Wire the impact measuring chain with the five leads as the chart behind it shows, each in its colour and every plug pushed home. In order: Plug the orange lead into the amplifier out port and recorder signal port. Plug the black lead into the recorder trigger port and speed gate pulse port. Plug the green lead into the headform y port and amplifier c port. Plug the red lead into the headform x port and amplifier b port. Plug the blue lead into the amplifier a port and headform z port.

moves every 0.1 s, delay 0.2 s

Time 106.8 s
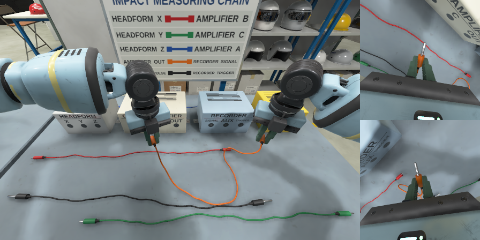C543 R567597325500600500592500462014e622559274 L480596324500600500593500537014e411531293 E500544

R472506509500483500500 L508505508501517500500
R476507511501487501500 L507506511501513500500
R481508514501491501500 L507507515500509500500
R486510517500494500500 L506510517500506500500
R490510517500496500500 L505511517500504500500
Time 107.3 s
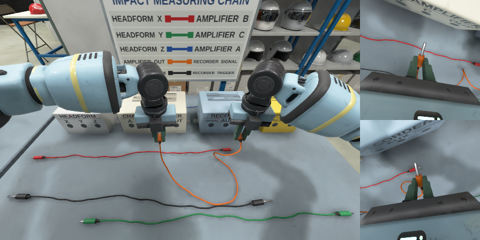C543 R551599330500600500600500493014e611560283 L485599329500600500600500507014e416535295 E500544

R494506510 L502506511
R498502503
R500500500
hold
hold
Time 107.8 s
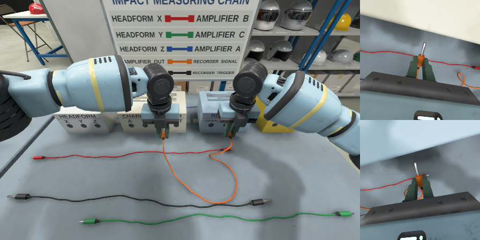C543 R546603336499600501600501499014e604562286 L487602335500600500600500500014e421538297 E500544

hold
hold
R493504501500499500500 L506504502
R485507503 L513507504e515500503
R481509503499499500500 L516509505e517502503
R482509503499499500500 L516507505
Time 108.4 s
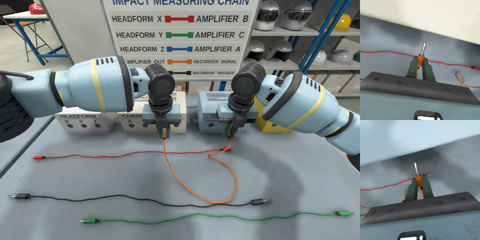C543 R543604336499600501600501500014e602562287 L489604336500600499600500500014e424538297 E500544

R481509503500499500500 L517508504
R482509504500499500500 L516507505
R488506505500499500500 L511506506
R494503506 L505503507
R497500507 L502501507
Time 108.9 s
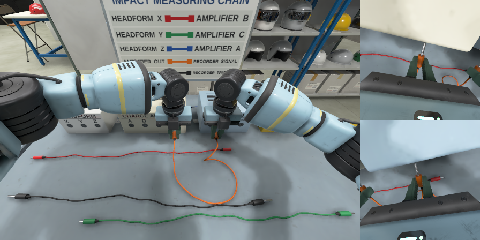C543 R534609338500600499600500502014e594564290 L497608339500600500600500501014e433541298 E500544

R498500507 L500500507
R500500510 L499500509
R500500512 L500500512
R500500516e492493504 L500500514
R500501516 L500500516
